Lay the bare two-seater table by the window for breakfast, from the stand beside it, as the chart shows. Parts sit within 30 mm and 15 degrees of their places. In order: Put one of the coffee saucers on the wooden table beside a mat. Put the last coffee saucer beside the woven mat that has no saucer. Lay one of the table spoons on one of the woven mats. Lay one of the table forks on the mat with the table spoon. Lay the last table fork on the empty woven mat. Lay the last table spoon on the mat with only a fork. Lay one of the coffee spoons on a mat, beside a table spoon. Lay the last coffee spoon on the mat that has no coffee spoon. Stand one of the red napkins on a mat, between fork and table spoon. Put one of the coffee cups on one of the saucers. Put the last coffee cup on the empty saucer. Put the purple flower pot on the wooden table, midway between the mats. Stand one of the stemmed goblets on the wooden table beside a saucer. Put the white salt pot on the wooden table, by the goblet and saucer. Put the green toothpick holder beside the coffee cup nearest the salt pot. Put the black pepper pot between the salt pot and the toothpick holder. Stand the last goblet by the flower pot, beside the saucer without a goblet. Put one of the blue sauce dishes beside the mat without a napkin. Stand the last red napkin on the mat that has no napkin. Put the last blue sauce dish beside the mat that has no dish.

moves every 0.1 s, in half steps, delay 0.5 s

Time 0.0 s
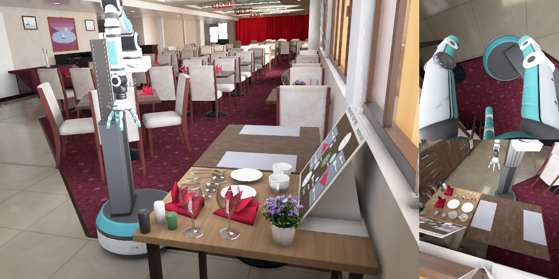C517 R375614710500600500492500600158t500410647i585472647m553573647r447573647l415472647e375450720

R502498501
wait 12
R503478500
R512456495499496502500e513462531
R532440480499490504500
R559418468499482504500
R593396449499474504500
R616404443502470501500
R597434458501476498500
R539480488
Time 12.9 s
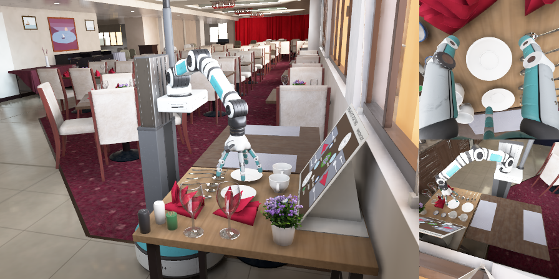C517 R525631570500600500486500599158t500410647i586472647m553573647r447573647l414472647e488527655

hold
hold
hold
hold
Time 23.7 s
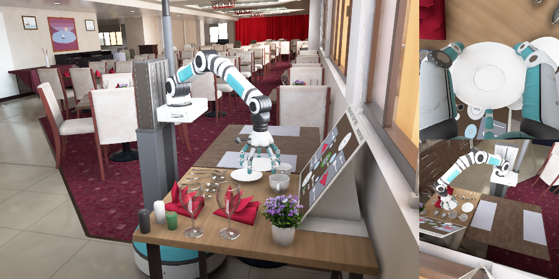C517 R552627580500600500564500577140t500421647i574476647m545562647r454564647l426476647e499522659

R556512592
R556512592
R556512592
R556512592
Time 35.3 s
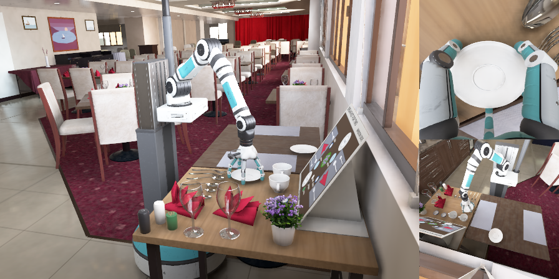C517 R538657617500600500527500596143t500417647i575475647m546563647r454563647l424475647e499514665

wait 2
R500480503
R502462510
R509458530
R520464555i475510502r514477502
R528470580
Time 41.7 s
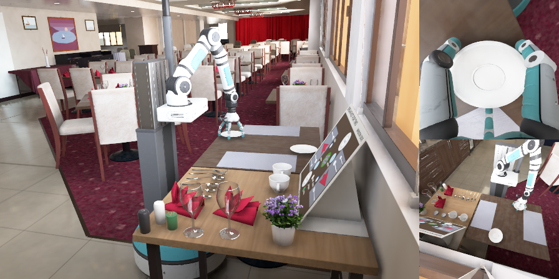C517 R531657788500600500528500596154t500412647i581474647m549567648r450568647l419473647e501501762

hold
R498484499
R498470499
R498464499
R498466499
R498478499
hold
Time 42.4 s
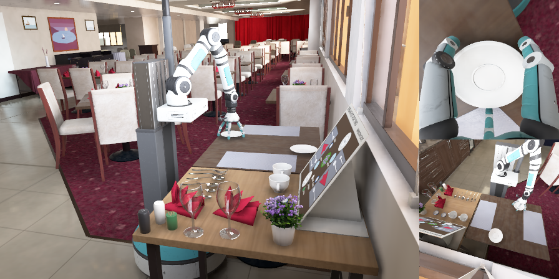C517 R531657788499600500528500596158t500411647i584472647m552572647r448572647l416472647e501501762

hold
Ri501500499
Ri505499498m501500500l495499498
Rt500499500i514496493r499501500l486496493
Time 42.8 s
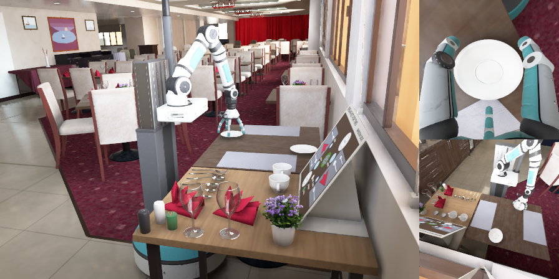C517 R531650788500600500528500596158t500411647i584472647m552572647r448572647l416472647e497496759

Ri518494490m501501500l482494490
Ri518494489l482494488
Ri513495491l487496491
Ri510497492l490497492
Ri508498494
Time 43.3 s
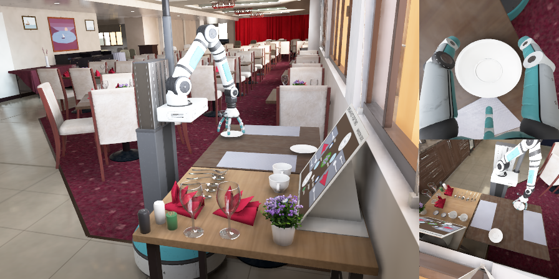C517 R531650788500600500528500596158t500411647i585472646m552572647r448572647l415472647e497496759

Rl495498496
R500494497t500502500m499498500r501498500
R501478493t500505500m497495500r503496500
R503458484t500508500m495493500r505493500
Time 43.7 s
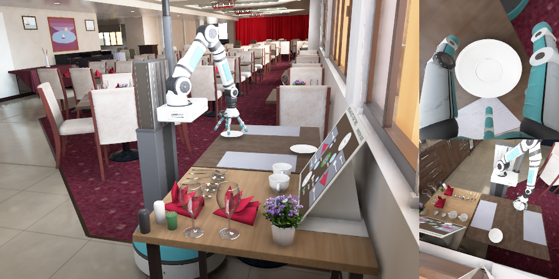C517 R531650788499600500528500596158t500410647i605466635m553573646r447573646l395466635e497496759

R509446458t500510500m494492500r506492500
R516446433t500510500m494492500r506492500
R519458410500498500500t500508500m494492500r506491500
R519472397t500506500m493491500r507491500
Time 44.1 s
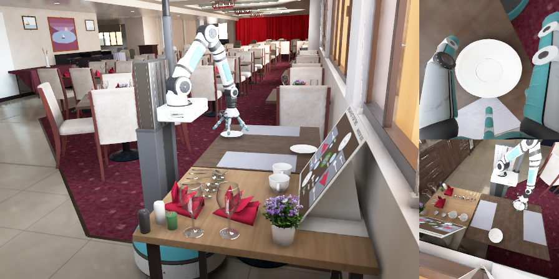C517 R532649788499600500528500596158t500411647i613464629m552572647r448572647l387463629e496495758

R519482391t500505500m493491500r507491500
R515490391t500506500m493491500r507491500
R509496388t500507500m494491500r507491500
R506498386498498499500t500508500m493491500r507491500
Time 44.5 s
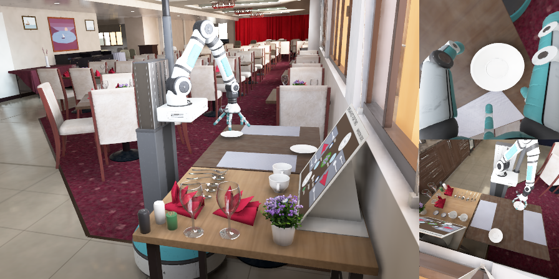C517 R534638777500600500527500596137t500424647i613464629m545562647r455562647l387463629e491487746

R503502386t500508500m493491500r507491500
R499504388t500508500m493491500r507490500
R496506388t500508499m493490499r507490498
R491506387t500508500m493490495r507490495
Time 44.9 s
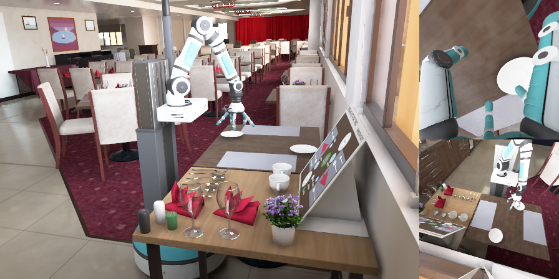C517 R538635754499600501526499596115t500431647i613464629m537551647r463551647l387463629e490484734

R487506386t500509500m493490491r507490491
R484506386498498499500t500510500m494491489r506491489
R480506388t500511497m494492490r506492490
R476506390t500511493m494492494r506492494
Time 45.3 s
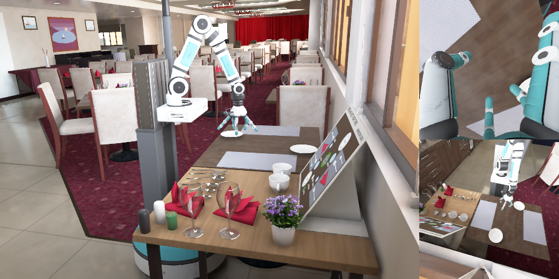C517 R539636733500600501526499597094t500439647i613464629m530542647r470542647l387463629e490483726

R473506390t500511490m494492497r506492498
R469506389497498500500t500511489m496495499r503495500
R465504391t500510492m497496500r503496500
R461506393t500510496
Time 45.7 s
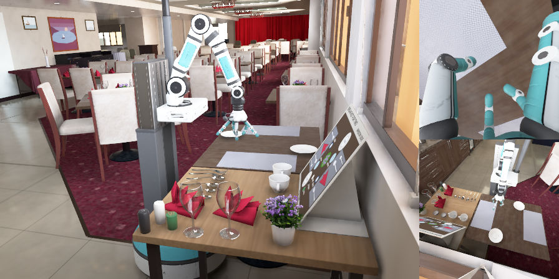C517 R536637708500600501525499597066t500450647i613464629m521530639r479529638l387463629e490484716

R460506395t500508499
R457506395t500498502m499499499r501499499
R453506397497498500500t500498499i497500502m497495497r503496497l502501501
R447506400t500503499i500499500m500499500r500501500l500500499
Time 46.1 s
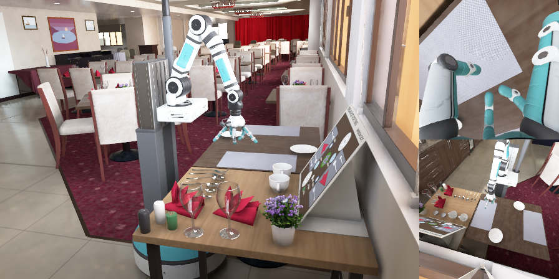C517 R531638685500600501524499597041t500465637i613464629m515521633r485520633l387463629e489485705

R444506400m501501501r499501501l499500499
R442506404
R438506405
R435506408
